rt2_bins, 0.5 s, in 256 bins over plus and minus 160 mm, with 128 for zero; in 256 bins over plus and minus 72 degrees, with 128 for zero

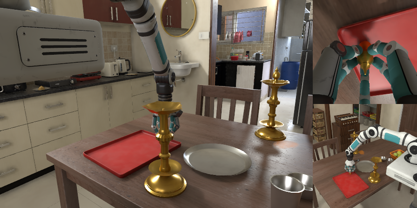R 696 51 60, 0 0 -100, -11 99 0, 25, tips 0 -20 147, 20 -7 146, 12 17 146, -12 16 146, -19 -6 146. Base. Camera -119 -356 430, 85 47 -25, 48 -88 -3

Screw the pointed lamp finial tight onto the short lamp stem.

0 109 116 185 128 128 138 238 128 131 126 126 130 126 127 125 127 130 126 126 130 129 126 128 128 128
